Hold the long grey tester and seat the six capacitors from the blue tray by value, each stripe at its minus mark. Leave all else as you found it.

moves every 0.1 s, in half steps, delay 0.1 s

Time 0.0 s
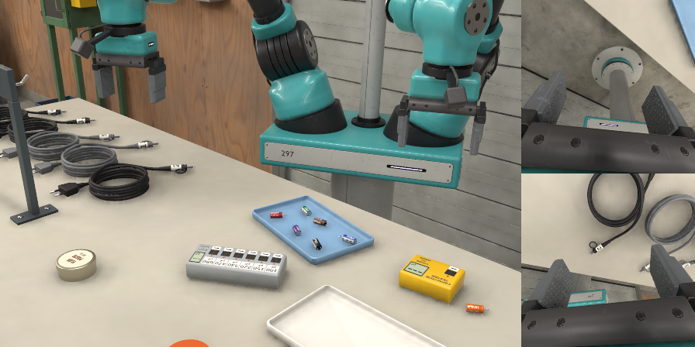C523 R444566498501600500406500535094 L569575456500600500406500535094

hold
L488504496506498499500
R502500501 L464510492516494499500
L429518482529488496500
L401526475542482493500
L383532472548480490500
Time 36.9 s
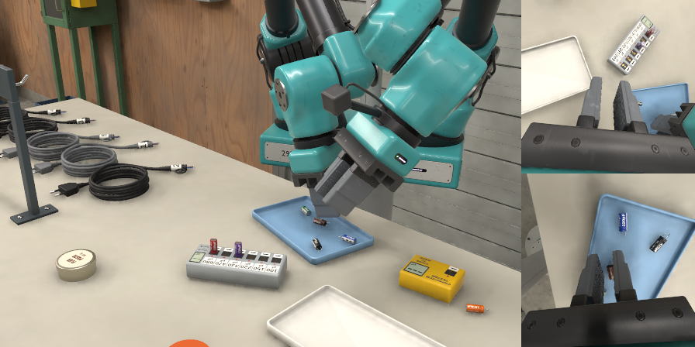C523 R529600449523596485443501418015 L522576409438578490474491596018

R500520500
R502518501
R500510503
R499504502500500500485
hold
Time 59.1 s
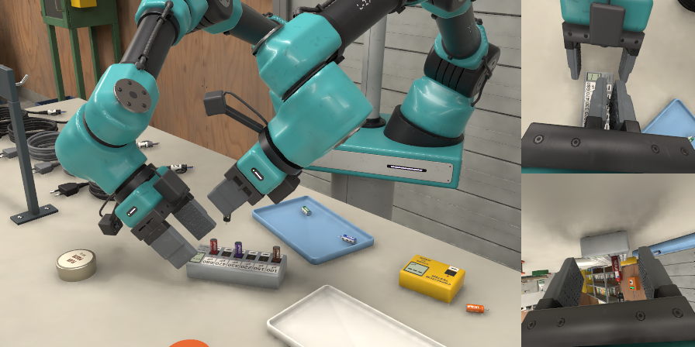C523 R479599422569571482526500597068 L487583422435573520529500596008

R500516500500500500472 L494540501498490486500
R500508500 L497534500499494492500
R500504500 L500524500
L500516500
hold
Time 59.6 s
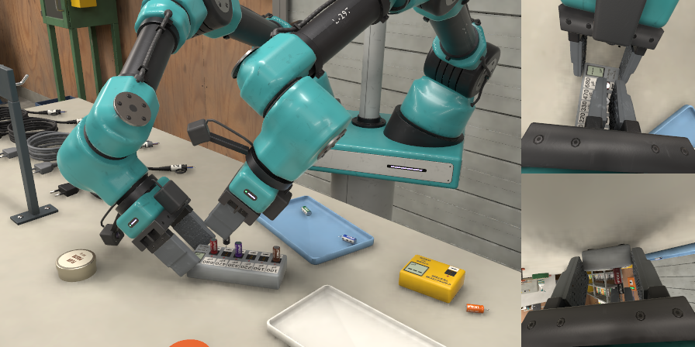C523 R479602422569570482526500597055 L486592422441579515524499597008

hold
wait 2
L498502499
L498504499
L498506499
L500504500499500502500
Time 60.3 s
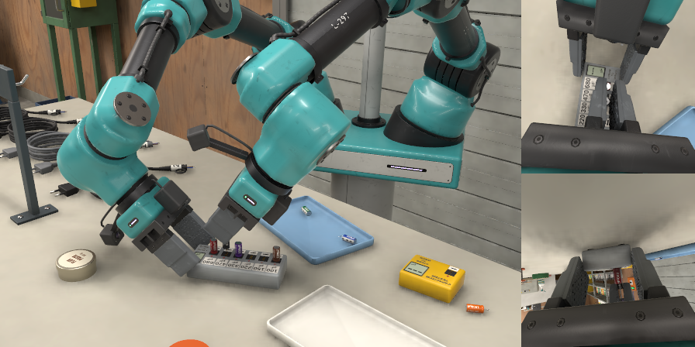C523 R479602422569570482526500597055 L486593422441579515524499597008

L500504500
L500504500
L500506500
L500508500
hold
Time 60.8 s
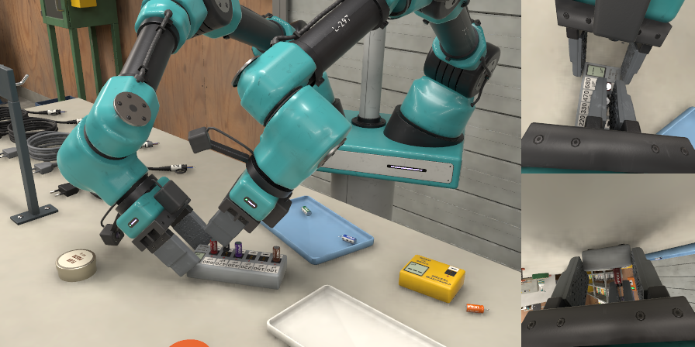C523 R479602422569570482526500597055 L486594422440579515524500597008

hold
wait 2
L500506500
L500510500
L500512500
L499516502
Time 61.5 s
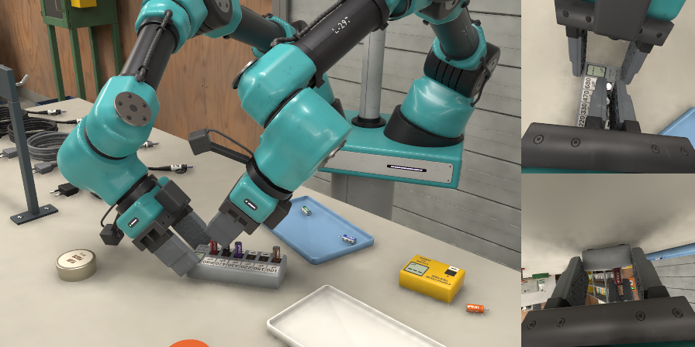C523 R479602422569570482526500597055 L486595422440579515524500597008

L499514502
L500512500
hold
hold
L499510502
R500504500500500500513 L499506502501500498510
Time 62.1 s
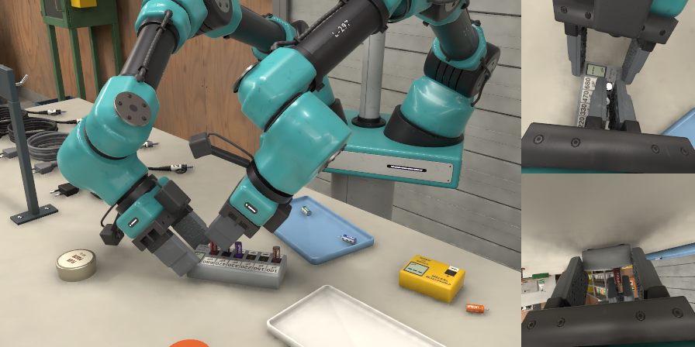C523 R479602422569570482526500597055 L486595422440578515524500597008

hold
hold
hold
R500496500 L501496498
R500480500 L501486498
